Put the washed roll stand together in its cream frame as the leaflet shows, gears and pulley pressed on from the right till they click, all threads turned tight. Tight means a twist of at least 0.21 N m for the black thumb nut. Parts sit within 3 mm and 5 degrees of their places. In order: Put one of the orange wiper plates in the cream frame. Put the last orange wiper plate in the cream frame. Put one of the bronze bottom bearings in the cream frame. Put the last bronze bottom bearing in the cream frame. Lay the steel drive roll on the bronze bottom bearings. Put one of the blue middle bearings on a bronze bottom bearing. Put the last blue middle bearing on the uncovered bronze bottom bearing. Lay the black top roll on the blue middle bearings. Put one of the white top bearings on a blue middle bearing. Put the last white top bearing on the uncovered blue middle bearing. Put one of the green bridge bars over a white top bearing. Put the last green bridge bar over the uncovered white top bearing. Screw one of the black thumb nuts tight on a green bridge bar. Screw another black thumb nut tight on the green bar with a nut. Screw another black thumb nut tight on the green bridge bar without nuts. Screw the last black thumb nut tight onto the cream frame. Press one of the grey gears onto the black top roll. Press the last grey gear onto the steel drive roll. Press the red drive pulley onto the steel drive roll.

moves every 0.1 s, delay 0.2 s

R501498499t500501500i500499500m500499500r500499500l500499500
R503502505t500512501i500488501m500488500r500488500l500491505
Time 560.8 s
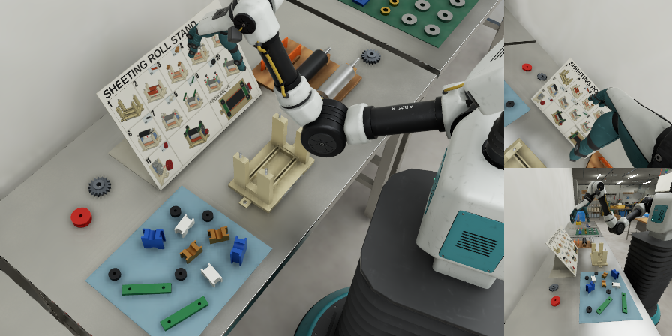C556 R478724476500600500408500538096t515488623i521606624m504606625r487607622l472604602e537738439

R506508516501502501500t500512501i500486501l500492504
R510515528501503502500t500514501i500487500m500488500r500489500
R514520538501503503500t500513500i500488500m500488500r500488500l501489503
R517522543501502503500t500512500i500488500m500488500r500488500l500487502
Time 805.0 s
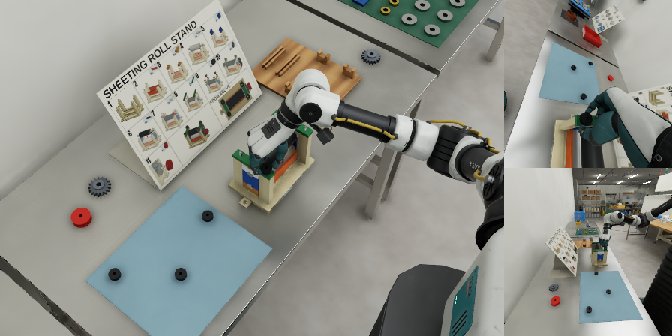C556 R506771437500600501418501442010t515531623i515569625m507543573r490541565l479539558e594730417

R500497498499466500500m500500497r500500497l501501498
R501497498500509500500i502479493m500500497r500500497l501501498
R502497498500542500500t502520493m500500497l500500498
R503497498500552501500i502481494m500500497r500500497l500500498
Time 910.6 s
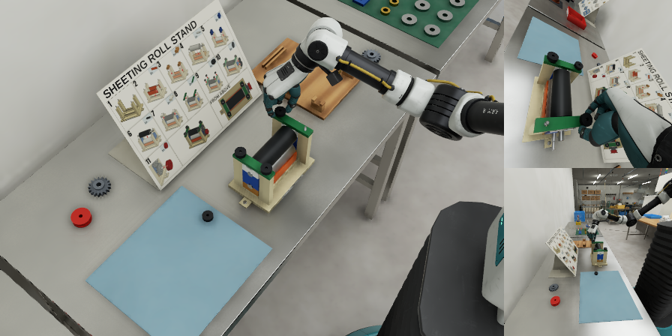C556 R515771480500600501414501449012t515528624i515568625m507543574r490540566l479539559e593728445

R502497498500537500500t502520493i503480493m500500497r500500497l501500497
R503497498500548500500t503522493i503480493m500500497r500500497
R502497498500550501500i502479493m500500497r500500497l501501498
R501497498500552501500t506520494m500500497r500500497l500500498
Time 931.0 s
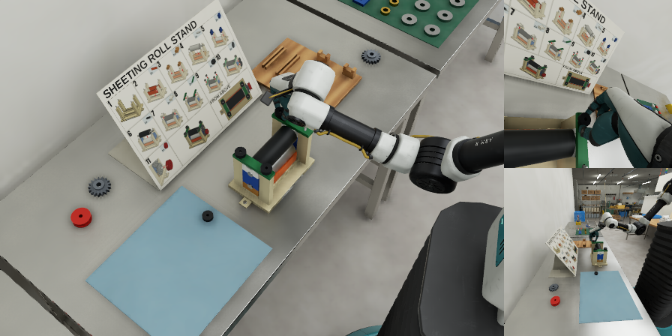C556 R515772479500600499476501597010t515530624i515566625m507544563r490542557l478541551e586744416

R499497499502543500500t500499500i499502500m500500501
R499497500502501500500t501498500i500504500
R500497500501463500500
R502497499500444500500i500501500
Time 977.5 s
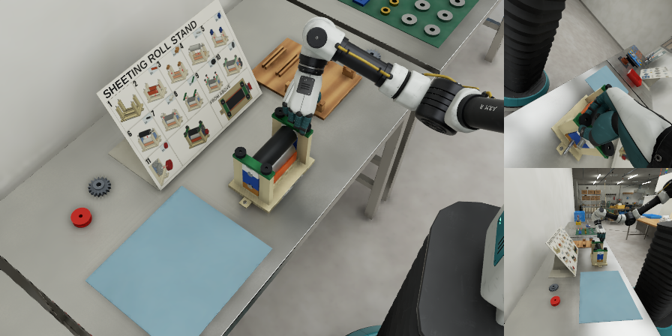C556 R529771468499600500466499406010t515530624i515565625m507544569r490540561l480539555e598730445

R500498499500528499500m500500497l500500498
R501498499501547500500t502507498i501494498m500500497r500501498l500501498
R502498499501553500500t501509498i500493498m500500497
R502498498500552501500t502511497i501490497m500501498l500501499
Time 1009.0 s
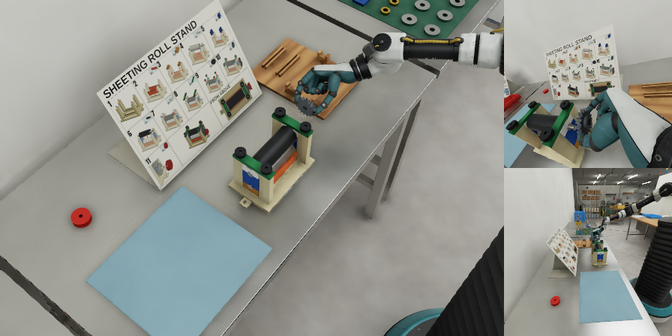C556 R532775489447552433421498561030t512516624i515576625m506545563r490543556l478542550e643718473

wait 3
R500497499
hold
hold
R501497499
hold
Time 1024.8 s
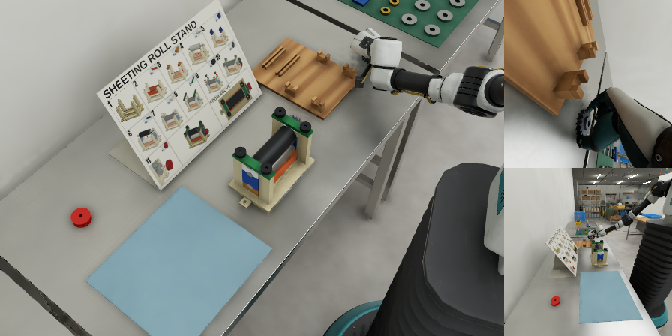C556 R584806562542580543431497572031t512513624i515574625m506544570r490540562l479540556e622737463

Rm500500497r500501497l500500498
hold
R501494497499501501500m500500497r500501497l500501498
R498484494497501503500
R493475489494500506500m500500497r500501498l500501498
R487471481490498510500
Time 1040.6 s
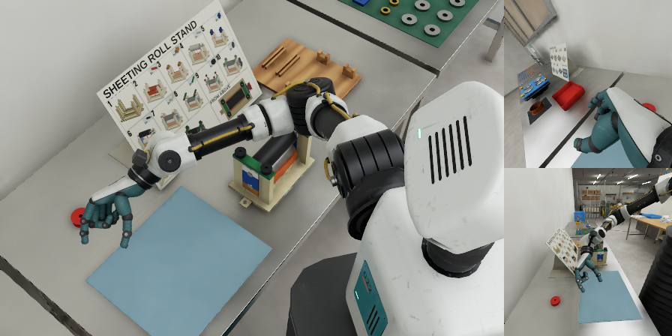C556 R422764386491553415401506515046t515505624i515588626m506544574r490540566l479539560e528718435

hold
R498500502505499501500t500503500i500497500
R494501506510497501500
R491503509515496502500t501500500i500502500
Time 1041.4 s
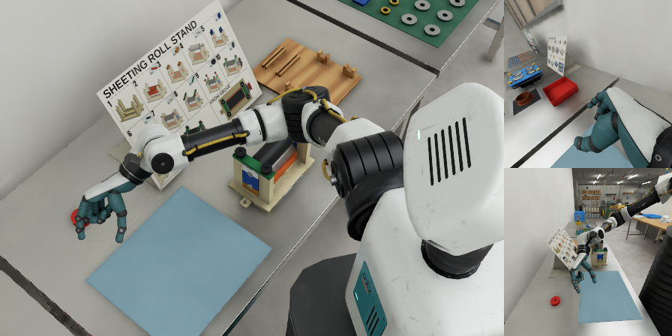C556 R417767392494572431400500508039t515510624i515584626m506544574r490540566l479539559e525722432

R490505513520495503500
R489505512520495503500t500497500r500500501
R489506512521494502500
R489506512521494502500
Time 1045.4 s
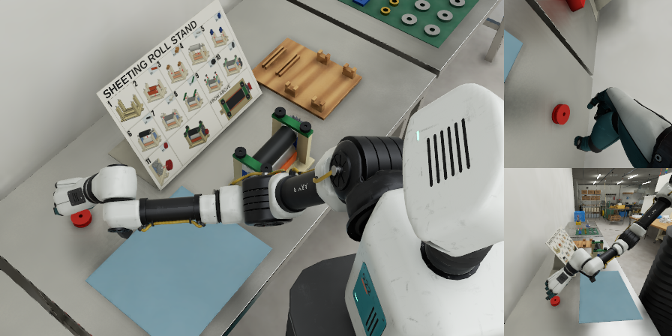C556 R394792424478580555407500462041t515508624i515585626m506544575r490540567l478539560e504742393

R501526499
R501518499
R501508499
hold
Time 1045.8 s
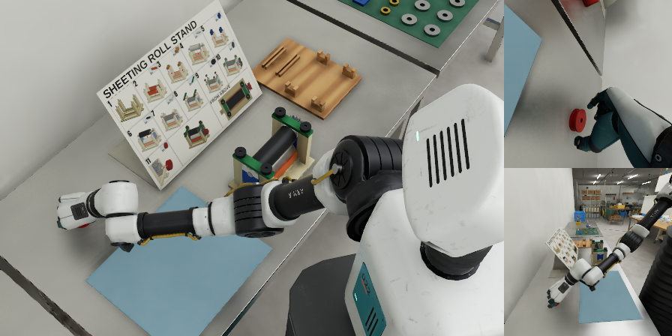C556 R393804423478580555407500462041t515508624i515585626m506544575r490540567l478539560e500742389

hold
Rt500505500i500497500
hold
hold
Rt500504500i500497500
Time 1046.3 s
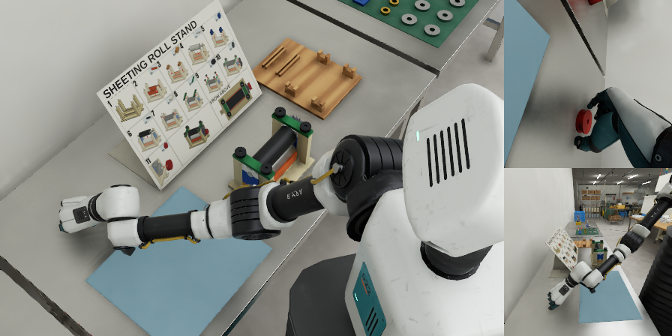C556 R393806423477580556407500462038t515511625i515584626m506544575r490540567l478539560e499741388

Ri500496500
Rt500503500
Rt500503500i500495500
Rt500504500i500495500
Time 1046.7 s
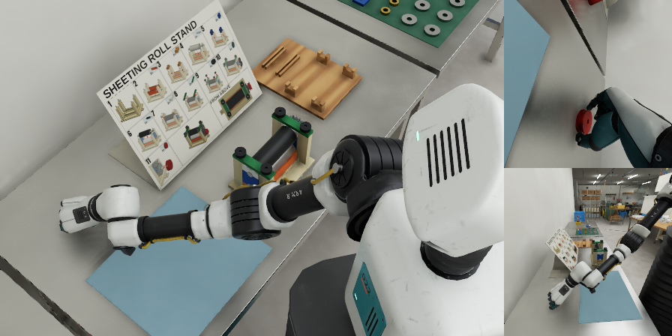C556 R393806423477580556407500462031t515515625i515579626m506544575r490540567l478539560e499741388

Rt500504500i500494500
Rt500504500i500493500
Rt500500499i500498500
Rt500506499i500493498m500500499r500500499l500500499
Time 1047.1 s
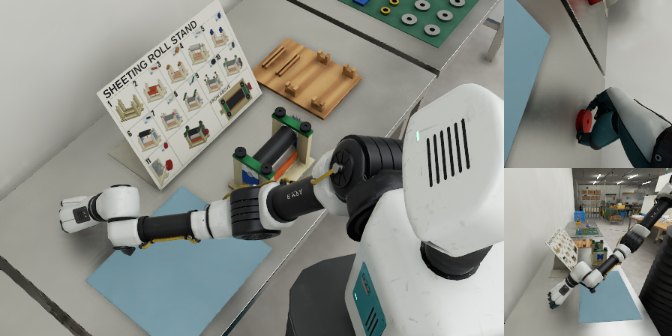C556 R393806423477580556407500462025t515519625i515574626m506544575r490540567l478539560e499741388

Rt501512498i501489497m500500497r500500497l501500497
Rt501516497i501486496
Rm500500497r500500497l501501497
Rt501513498i501490498m500500497r500500497l501500497
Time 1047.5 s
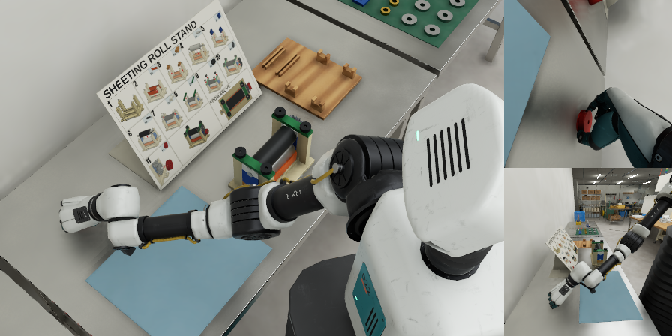C556 R393806423477580556407500462022t515520624i515571625m506544572r490540564l479539558e499741388

Rt500509499i501493499m500500497r500500497l500500498
Rm500500497r500500497l500500498
Ri501492499m500500497r500500497l500500498
Rm500500497l500501498
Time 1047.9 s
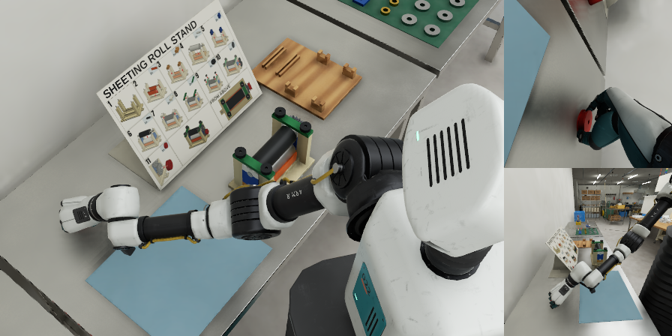C556 R393806423477580556407500462022t515520624i515571625m506544568r490540561l479540555e499741388

R501493500m500500497r500501497l500501498
R501483500
R502475500m500501498l500501498
R505473500m500501498r499501499
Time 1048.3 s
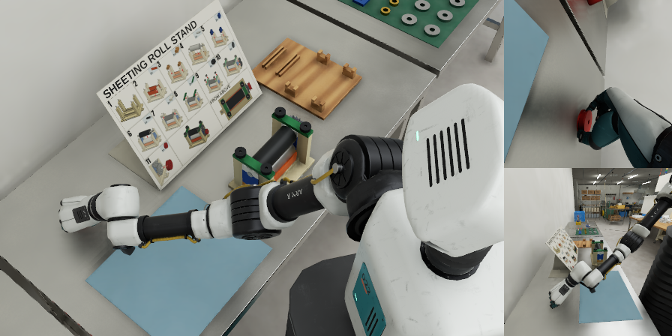C556 R393803423477580556407500462022t515520624i515571625m506544565r490541557l479541552e500742389

R511473501
R521470503
R529465506r500502499
R535461507t501511498i501489498
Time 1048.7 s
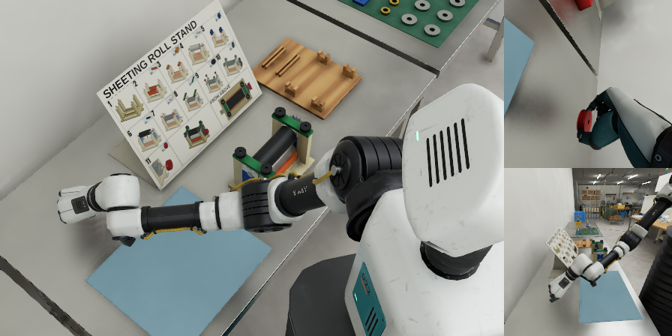C556 R397793424477580556407500462023t515521624i515571625m506545563r490542556l478542551e508743396

R536461506t501513497i501487497
R535462506t502515497i502485497
R531466505t502517496i503484496
R524473504t502519496i503482496
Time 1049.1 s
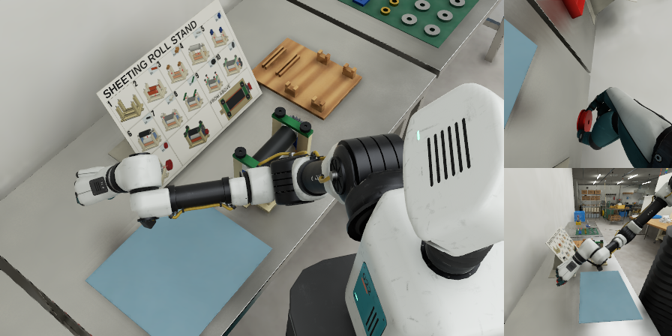C556 R411778427477580556407500462022t515521624i515571625m506545563r490543556l478542551e523740412

R515482502t501520495i502481495
R507491500
Rt501513497i501488497
Rt501508499i501493499
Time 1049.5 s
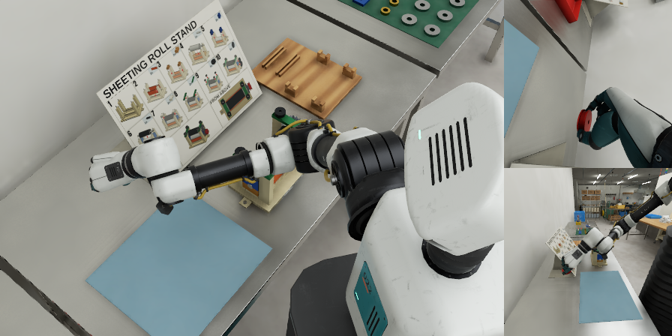C556 R418770429477580555407500462021t515521624i515570625m506545563r490543556l478542551e530732423

hold
hold
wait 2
R500499499
hold
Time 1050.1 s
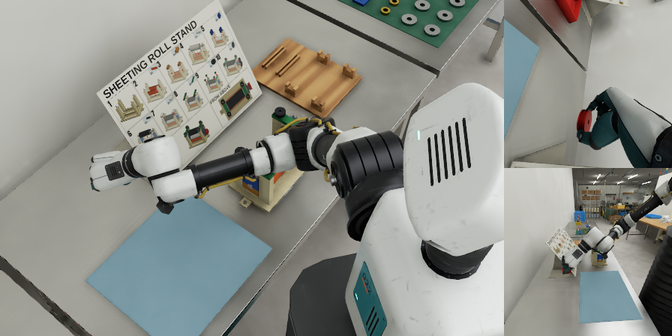C556 R418771429477580555407500462022t515520624i515571625m506545563r490543556l478542551e529732423

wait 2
B499499498
B494496491
B488493481
B482489472
B477485463
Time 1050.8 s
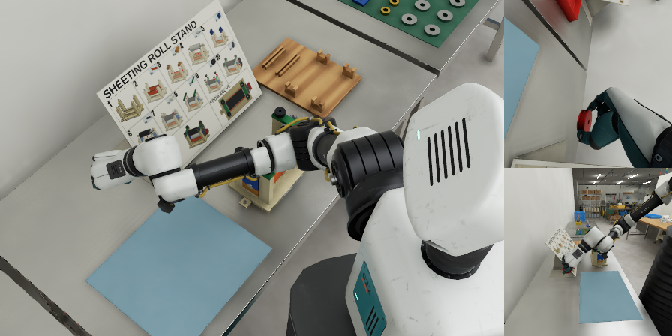C556 R421771432479580556407500464022t515521624i515571625m506545563r490543556l478542551e534733426

B471482455
B467480449
B464479445
B463478442
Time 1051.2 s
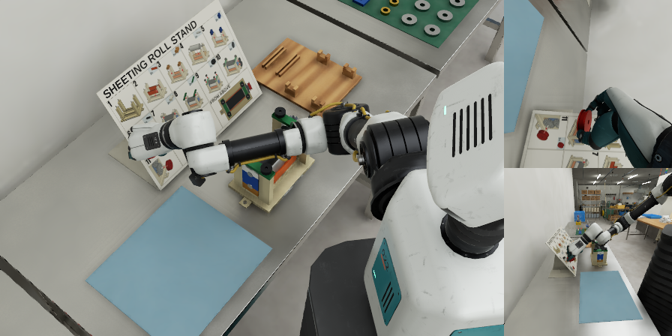C556 R444771457485580558403500475022t515521624i515571625m506545563r490543556l478542551e559732438

B462477440
B463478442
B464479444
R499498498501500500500 B466480447
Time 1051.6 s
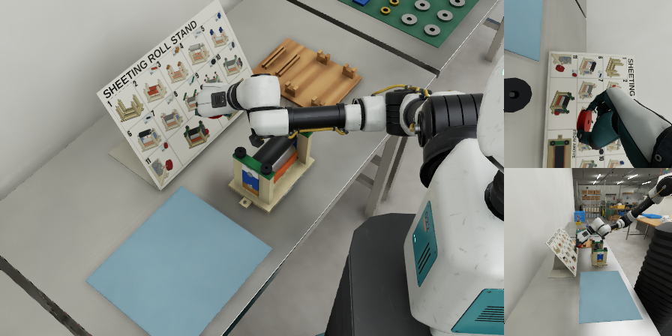C556 R484771486496580560400500493022t515520624i515571625m506545563r490543556l478542551e593733447

B470482453
B475484460
B481488469
B486491478
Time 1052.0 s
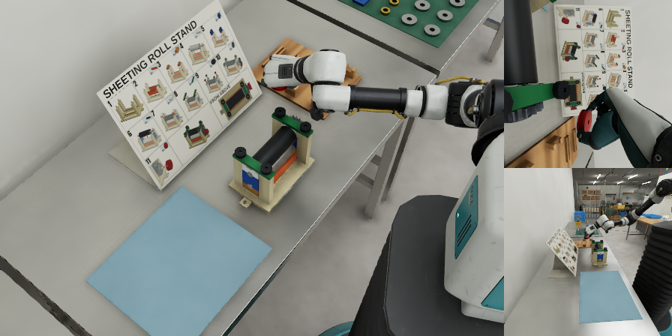C556 R522770506504580560400500508022t515520624i515571625m506545563r490543556l478542551e621733450

B492495488
hold
hold
hold
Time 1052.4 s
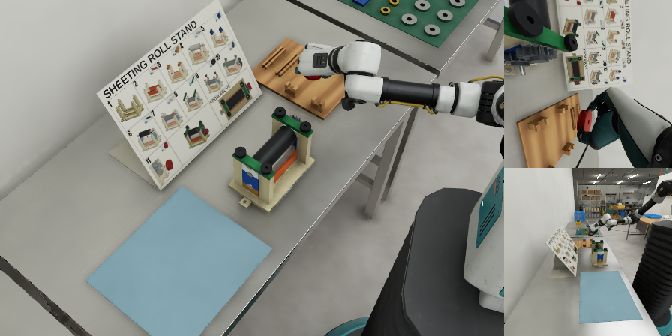C556 R537770511508580560401500514022t515520624i515571625m506545563r490543556l478542551e630733450

hold
hold
R501500498496501502500
R500502495491503504500
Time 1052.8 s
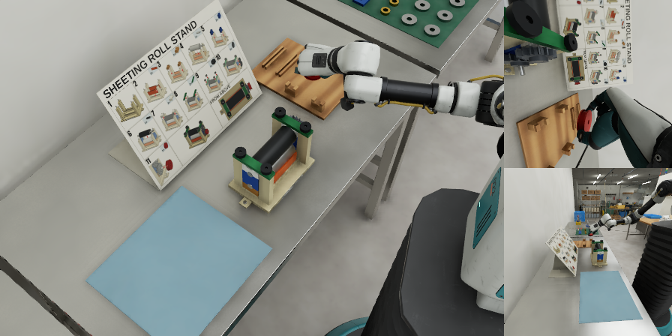C556 R536771511508580560401500514022t515520624i515571625m506545563r490543556l478542551e630733451

R499504493487504506500
R498506492484505507500
R499507492482505508500
R499508492482505508500
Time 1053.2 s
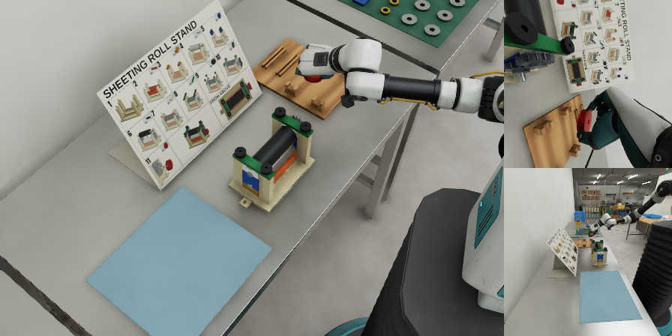C556 R536773509505587548402496518022t515520624i515571625m506545563r490543556l478542551e631730453

R500508492482506508500t500510498i501491498
R500508491482506508500t500509499i501492499
R500508491481505508500
R500508492482505508500
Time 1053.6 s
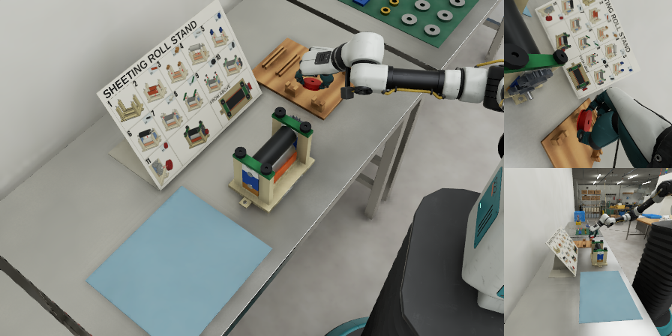C556 R536777505498597524404491527022t515521624i515571625m506545563r490543556l478542551e634725457

R499508492482505508500t501510498i501491498
R500508492482506508500t501509498i501492498
R500509492482506508500
R500509492482506508500
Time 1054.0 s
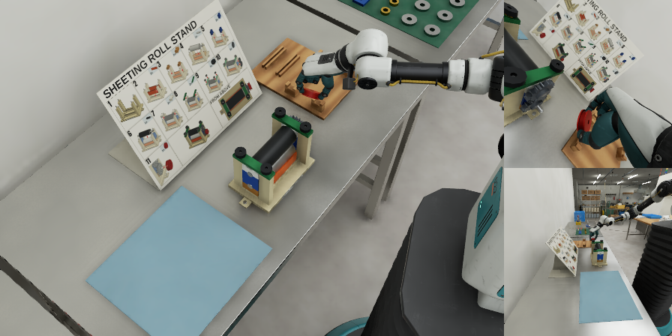C556 R535781501489599499407490536022t515521624i515571625m506545563r490543556l478542551e635722459

R500509492482505508500
R500509492482505508500t501510498i501491498
R500509491482505508500t501509499i501492499
R500510490482505508500
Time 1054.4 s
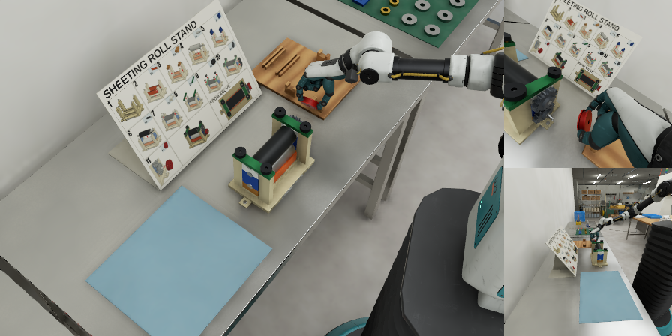C556 R535785498477594476412491546022t515521624i516571625m506545563r490543556l478542551e635721460

R500510490482505508500i500492499
R499510491482506508500
R499510490482506508500
R498510489484505507500
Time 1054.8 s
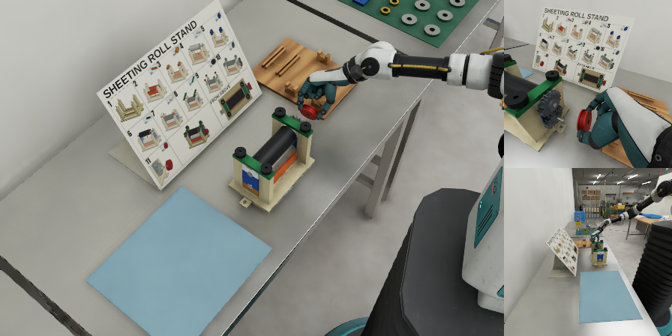C556 R535789493465582455416494554022t515521624i515572625m506545563r490543556l478542551e633722459

R494509486487503505500
R491508485491502504500
R493505488
hold
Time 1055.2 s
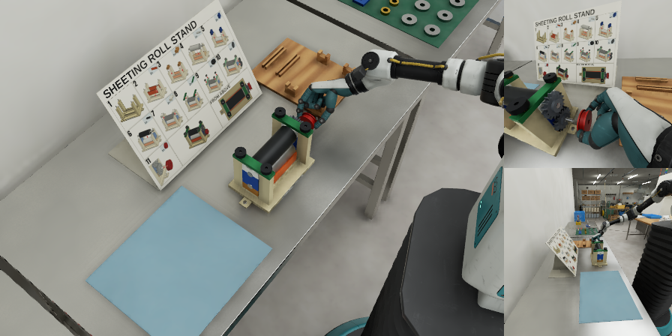C556 R533794489455568442420499560022t515521624i515572625m506545563r490543556l478542551e630727456

hold
hold
hold
hold
hold
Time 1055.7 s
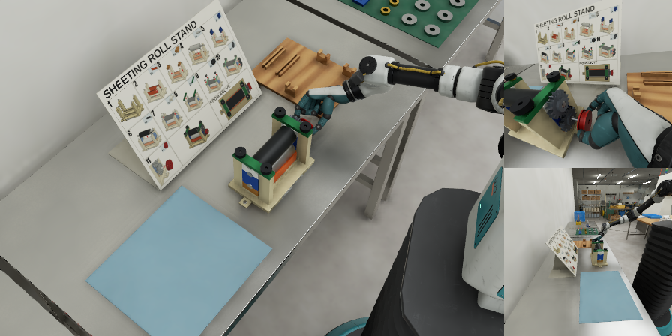C556 R532795487454566440421500561022t515521624i515572625m506545563r490543556l478542551e630728456

R499498499501501499500
R500498498502502498500
R499497497502502498500
R498498495
R496498495
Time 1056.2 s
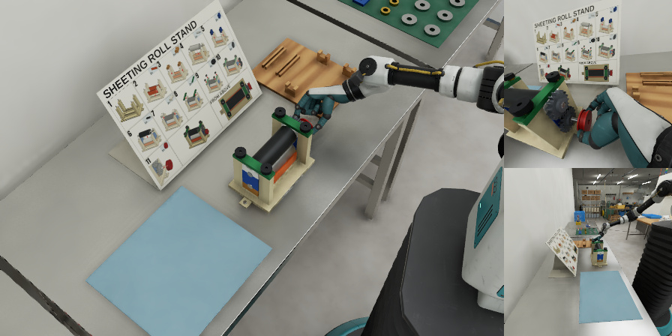C556 R532795487454568442422500562022t515521624i515572625m506545563r490543556l478542551e631728455

R497498496
R498497497
R500498497
R500499497
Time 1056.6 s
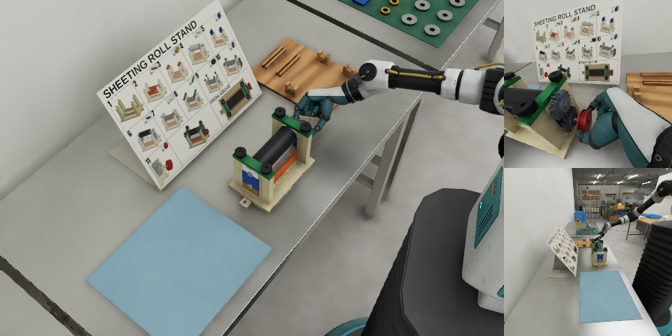C556 R531794485454568443422500562022t515521624i515572625m506545563r490543556l478542551e631728455

R499500498
R498499499
R497498499
R497498498
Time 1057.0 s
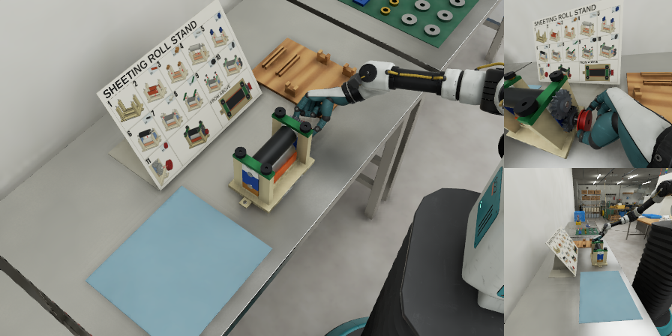C556 R531795485454568443422500562022t515521624i515572625m506545563r490543556l478542551e631729455

R497498496
R497498495
R497498495
R497498495
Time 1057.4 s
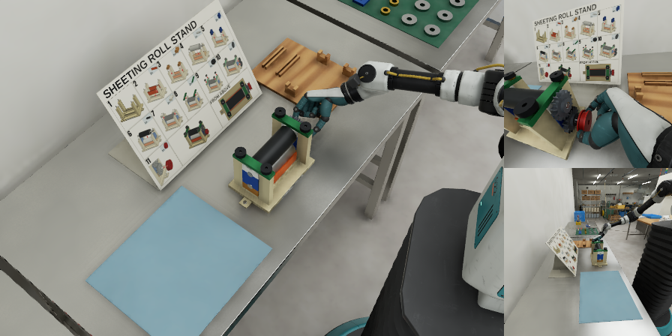C556 R530795484454568443422500562022t515520624i515571625m506545563r490543556l478542551e631729454

R497498495
R497498496
R497498496
R496498496
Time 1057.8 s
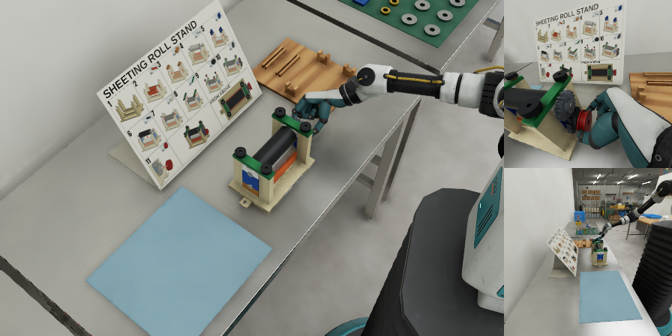C556 R529795483454568443422500562022t515521624i515571625m506545563r490543556l478542551e631730453

R496498495
R497498495
R496498495t502511497i502490498
R496498494t502513497i502488498
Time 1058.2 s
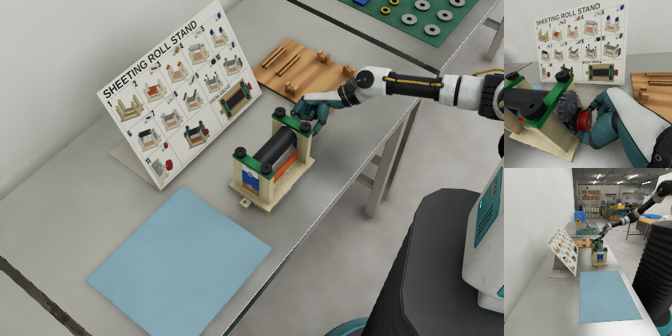C556 R528795482454568443422500563022t514521624i515571625m506545563r490543556l478542551e631731453

R495498493t502515497i502486497
Rt503517496i502485496
R496498495t504519496i503483496
R497498496t504520495i503482495
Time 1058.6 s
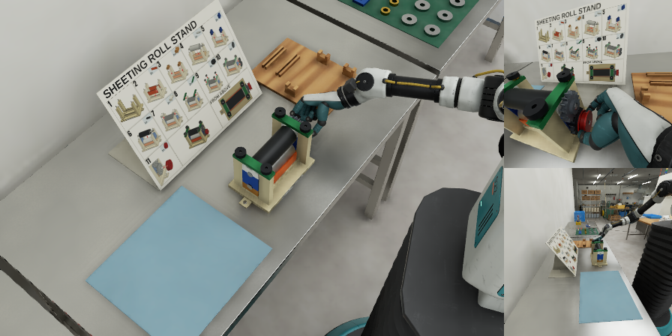C556 R528795481454568443422500563022t513521624i514570625m506545563r490543556l478542551e631731452

R498498498i503483496
R500498499
R501498501t503521495i503482495
R501498502
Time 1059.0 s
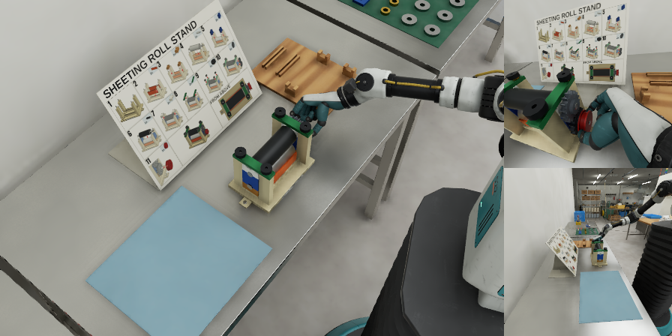C556 R528795481454568443422500563021t514521624i515570625m506545563r490543556l478542551e631731452

R502498502
R502498502
hold
hold
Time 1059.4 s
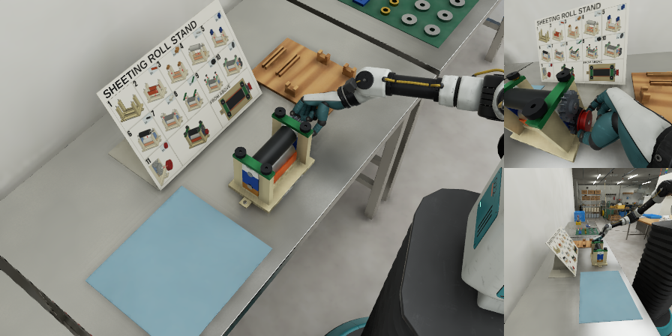C556 R528795482454568443422500562021t515521624i515570625m506545563r490543556l478542551e631730453

hold
R500497500
R499497499t502516497i502486497
Rt501505499i501495499
Rt500499500i500501500
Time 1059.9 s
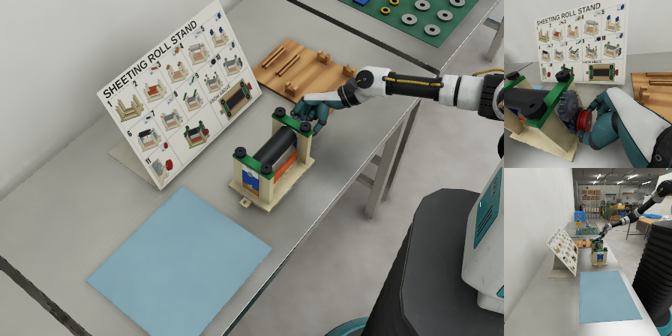C556 R528795482454568443422500562021t515521624i515570625m506545563r490543556l478542551e631731453

Rt500497500i500503500
R500498499t500496500i500505500
Rt501489500i500513500m500499505r500498504l500499504
Ri500511500m500498507l500499503
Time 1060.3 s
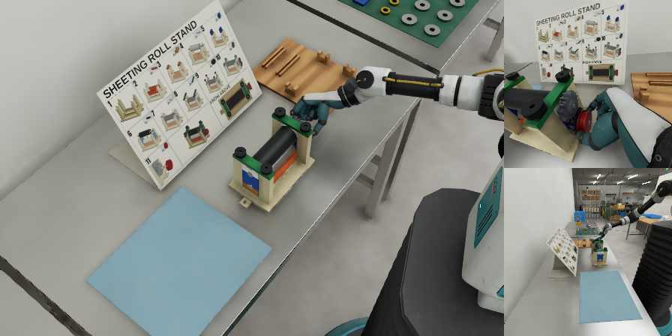C556 R528794482454568443422500563026t514518624i515573625m506545563r490543556l478542551e631730453

Rt500495500i500506500m500498508r500498507l501498506
Ri500501500m500500506r500500504l500500503
Rt500501500m500501504r500500504l500500503
R500497500l500500502
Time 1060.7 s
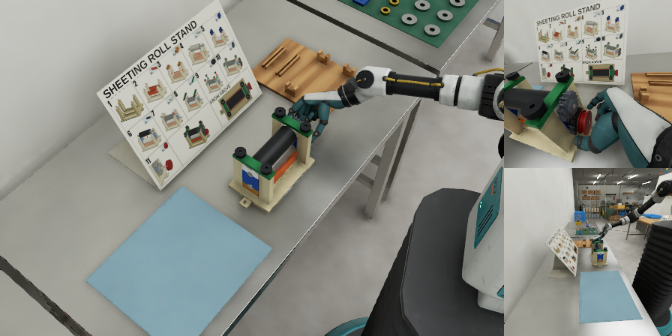C556 R528794482454568443422500563039t515509624i515584625m506543571r490541562l479540556e631730453

R505493506r500500502
R510488515m500500501
R511480525r500499501l501500501
R508473531r500499501
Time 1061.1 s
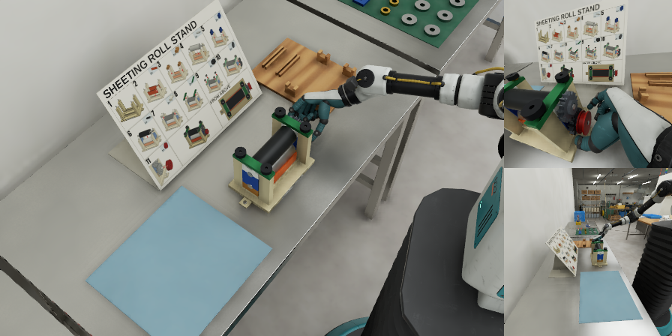C556 R530793484454568443422500563039t515510624i515584625m506544574r490541565l478540558e632727455

R504469533
R502470532l500499501
R501474527
R501480520
